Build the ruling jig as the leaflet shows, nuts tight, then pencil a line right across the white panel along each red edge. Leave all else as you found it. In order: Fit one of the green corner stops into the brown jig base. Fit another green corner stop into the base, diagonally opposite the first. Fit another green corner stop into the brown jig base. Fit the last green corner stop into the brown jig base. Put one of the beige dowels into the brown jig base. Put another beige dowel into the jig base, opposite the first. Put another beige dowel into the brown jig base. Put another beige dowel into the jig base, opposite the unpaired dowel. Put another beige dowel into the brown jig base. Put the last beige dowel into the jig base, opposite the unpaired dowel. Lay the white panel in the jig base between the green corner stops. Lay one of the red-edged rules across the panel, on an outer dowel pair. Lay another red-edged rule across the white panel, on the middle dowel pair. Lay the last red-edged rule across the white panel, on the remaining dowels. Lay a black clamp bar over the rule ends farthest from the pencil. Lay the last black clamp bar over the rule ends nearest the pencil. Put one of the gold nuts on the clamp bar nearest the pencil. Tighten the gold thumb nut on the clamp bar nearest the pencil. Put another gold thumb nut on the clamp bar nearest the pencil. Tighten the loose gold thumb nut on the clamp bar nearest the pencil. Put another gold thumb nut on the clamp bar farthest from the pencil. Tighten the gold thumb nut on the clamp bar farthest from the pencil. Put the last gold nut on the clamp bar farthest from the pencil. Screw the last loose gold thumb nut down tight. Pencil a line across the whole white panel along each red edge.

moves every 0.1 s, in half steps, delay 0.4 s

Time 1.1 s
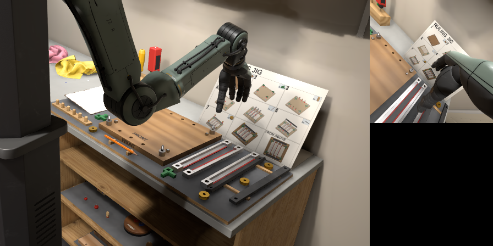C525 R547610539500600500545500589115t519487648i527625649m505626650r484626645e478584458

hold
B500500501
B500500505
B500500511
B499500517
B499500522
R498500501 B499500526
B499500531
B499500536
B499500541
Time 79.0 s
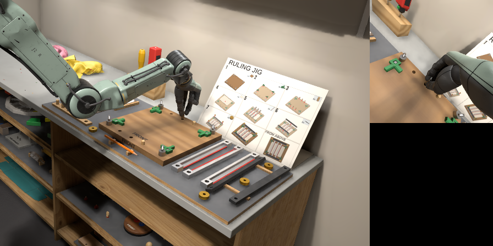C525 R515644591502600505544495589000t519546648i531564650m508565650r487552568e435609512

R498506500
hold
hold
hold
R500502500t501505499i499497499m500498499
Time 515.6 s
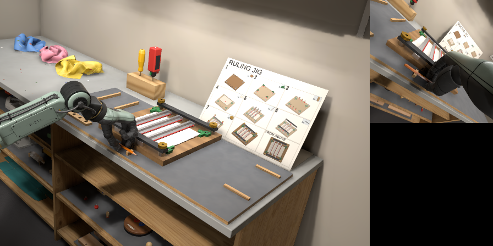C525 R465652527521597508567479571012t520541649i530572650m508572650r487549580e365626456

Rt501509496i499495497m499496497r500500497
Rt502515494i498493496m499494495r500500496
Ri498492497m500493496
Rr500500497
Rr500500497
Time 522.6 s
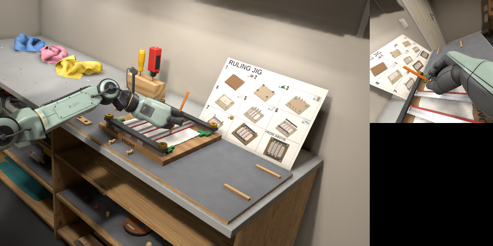C525 R509634556557544569575507434001t519547648i529566650m508567649r487552568e388623477

R524500527
R524500527
R522500526
R522500526
R524500529
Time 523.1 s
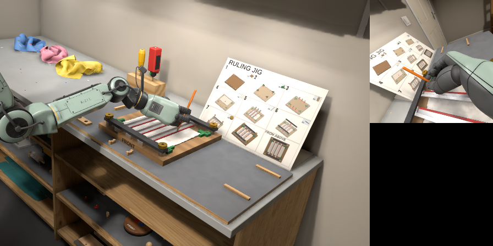C525 R515634564557544569575507434001t519546648i531566650m508567649r487552568e395619484

R524500529
R524500527
R523500524
R520500519
R515498514
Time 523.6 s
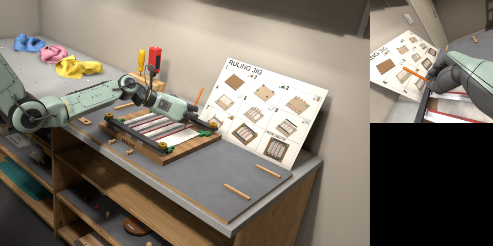C525 R522634571557544569575507434001t519546648i531566650m508567649r487552568e402615491

R511486505
R505476495
R497466487
R492466484
R493478488
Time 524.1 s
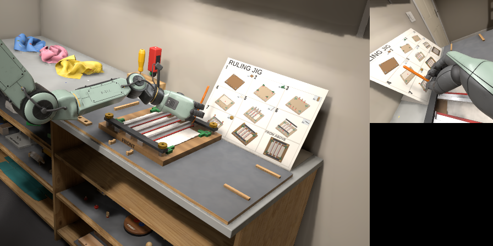C525 R527634577557544569575507434001t519546648i531566650m508567649r487552568e408610497

hold
hold
hold
R499496485494488507500t504523491i497488495
R497492472488478514500
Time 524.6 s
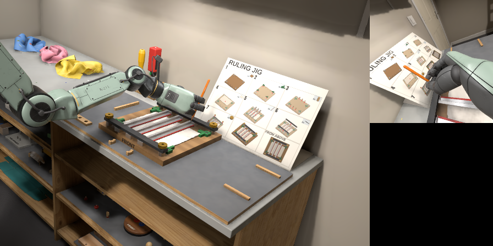C525 R526627574557544569574507434001t519546648i531566650m508567649r487552568e407612495

R496494466486472515500
R496498468484468515500
R496500468482466516500
R495502464478464515500
R495502462476462515500
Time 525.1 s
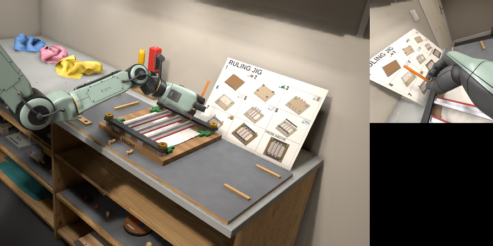C525 R526626570547551572581509441001t519546648i530566650m508567649r487552568e407613492

R494504459474460514500
R494506459472458514500
R493508461470456513500
R491508461468456511500
R491510461469458507500
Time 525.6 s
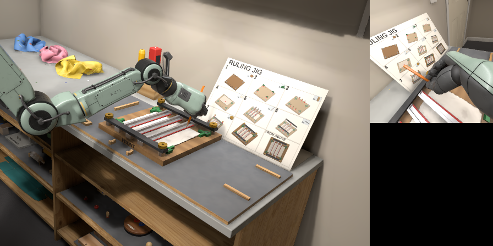C525 R523628561514570570594512469001t519546648i530566650m508567649r487552568e412612486

R491512463468458506500
R491514463468458504500
R488516464469458501500
R486518464467458498500
R486518464468458496500
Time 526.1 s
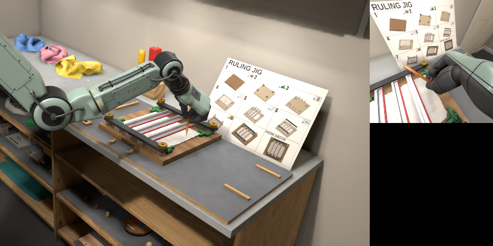C525 R519631550485585550599517501001t519546648i530566650m508567649r487552568e423607484

R486522464468458494500
R486522466471460493500
R486518472475464492500
R489514477479472493500
R493508488
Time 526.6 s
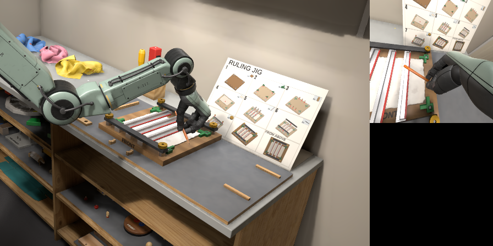C525 R515636538472595513592522534001t519546648i530566650m508567649r487552568e429602484

R497504497496496499500
hold
hold
R512498511499512504500t502523491m499489495
R523498524496524507500
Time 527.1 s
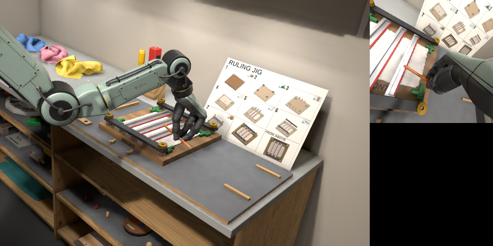C525 R512640530478597486581526553001t519546648i530566650m508567649r487552568e428603485

R533498533496534509500
R538502538495540511500
R538504538495538511500
R533506535496534509500
R530508530498532508500
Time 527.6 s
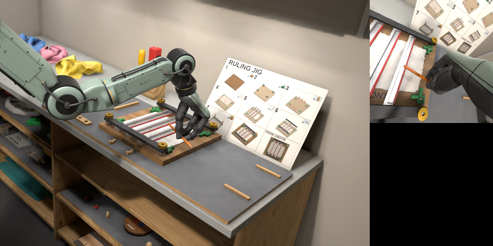C525 R515640534473595487585530543001t519546648i530566650m508567650r487552568e431600488

R527510525500528506500
R520508517499520504500
R508504508500510502500
R501500502
hold
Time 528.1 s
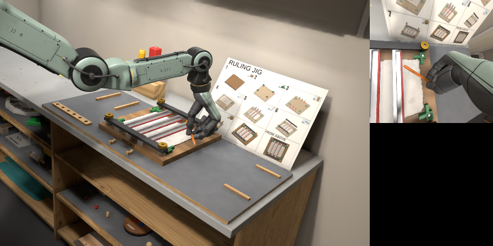C525 R524642543459591495590541512001t519546648i530566650m508567650r487552568e443582497

hold
R488492497499496496500
R479482495500492492500
R470478495502490492500
R469478492502490492500
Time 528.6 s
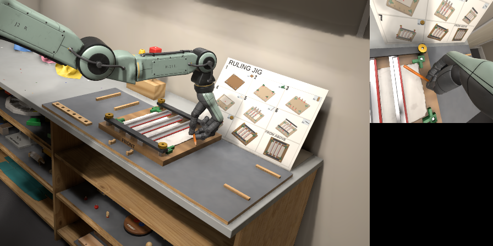C525 R526643545457590497590543506001t519546648i530566650m508567650r487552568e447574500

R461482490500486490500
R455486489501484488500
R451486488501484488500
R452484486501484488500
R446486485503480486500
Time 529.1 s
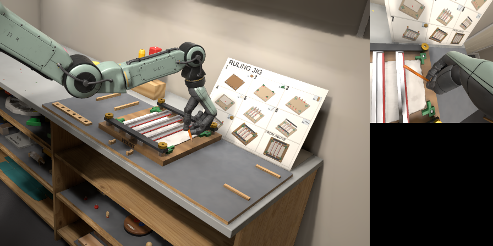C525 R519638543465594495593535513001t519546648i530566650m508567650r487552568e439587497

R438488483504478484500
R433486481504478484500
R425490479506474483500
R416496475509470480500
R412504472512470478500
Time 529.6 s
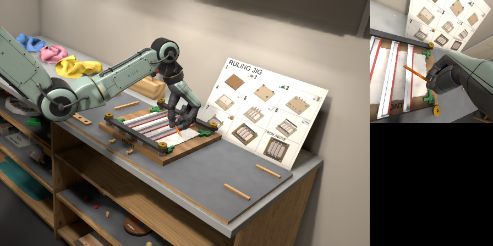C525 R506634539480598493593521529001t519546648i530566650m508567650r487552568e424603491

R414514474513470481500
R418522475513470481500
R422534474513472483500
R426546475514474485500
R437554480514478487500
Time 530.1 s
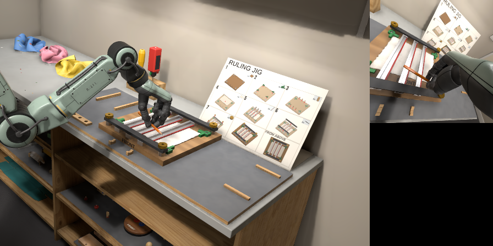C525 R486633534502600499585499553001t519546648i530566650m508567650r487552568e401619478

R460562486508486492500
R483558494503494497500
R496534499
hold
hold
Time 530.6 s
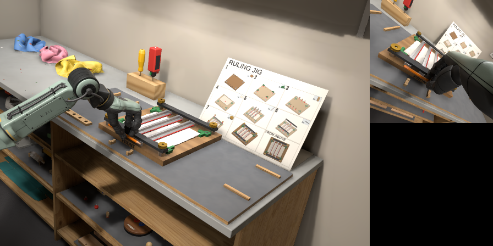C525 R468643529515598512570481569001t519546648i530566650m508567650r487552568e372626461

R498504500
R498510500500498500500
R500510500
R500508498
hold
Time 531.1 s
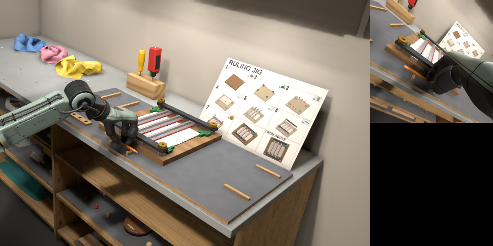C525 R466650528517598513568479571001t519546648i530566650m508567650r487552568e367626458

R500502500
hold
hold
Rt502517494i499491496m500492496
R500500500t501506498i500497499m500497499
Rt500499500i500501500m499500500
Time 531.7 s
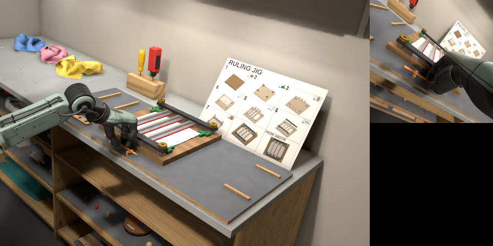C525 R466652528516598513567479571001t519546648i530566650m508567650r487552568e366626457

Rm499501500
Ri499501500
R500500500t500499500m500501500
Rt500497500i500503500m500503500
Rt500493500i500508500m501507500r500499503
Rt501492500i501507500r500499506
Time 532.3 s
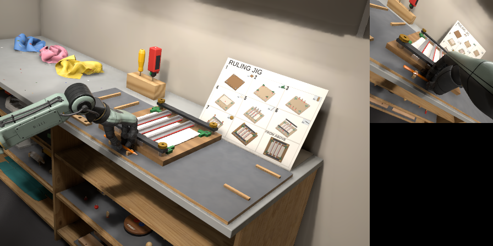C525 R466652528516598513567479571004t519544648i530567650m508568650r487552568e366626457

Rt501492500r500499506
Rt501493501m500505501r500499506
Rm500505501r500498505
Rm500506501r500498505
hold
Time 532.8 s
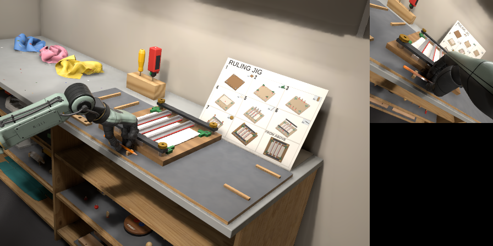C525 R466652527516598513567479571014t519540648i530574650m508572649r487551571e366626457

Rt500502500m501507502
Rt500504500
R501500502m501507502
R501498502
R503494505m501507502
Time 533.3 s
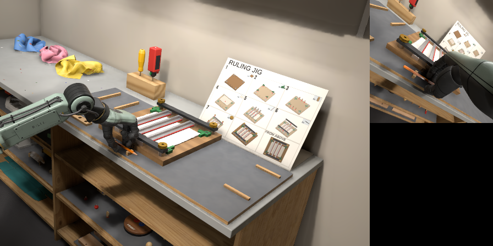C525 R466652527517598514567479571022t520533649i531575650m508573649r487548579e366626457

R503486505
R501476502m500507502
R500458502
R497442503
R489442503m500498500
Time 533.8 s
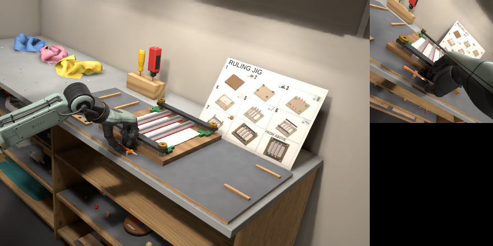C525 R466652527517598514567479571019t520537649i531575650m508574649r487548580e366626457

R483454502m500495499
R489474503
Rm500497499
R500500500
hold
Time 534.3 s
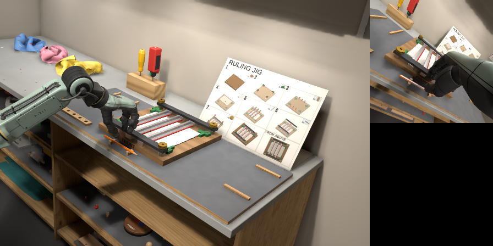C525 R464639528517598513567479571022t520537649i531575650m508580651r487548580e369626459

R497496503500502500500t500499500i500501500m500501500
R488478522499508504500t500495500i500505500m500504500
R479460542496516507500t500492500i500508500m500508500
R471446561493522511500t500490500i500510500m500510500
R464440571491526512500t500489500i500511500m500511500
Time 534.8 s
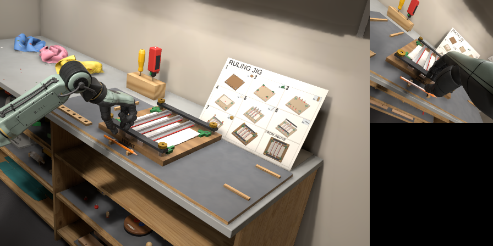C525 R463637528516598513567479571020t520537649i531575650m508576650r487548580e369626459

R460438579490530514500t500489500i500511500m500511500
R456440584492532517500t500490500i500509500m500509500
R460450577494528515500
R468464562495522513500
R480480538498514508500
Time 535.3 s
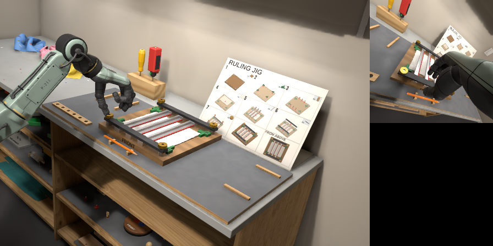C525 R456626540511599507579487560041t520526649i531587650m509587650r487548580e379625468

hold
R500498500
hold
R500500500
hold
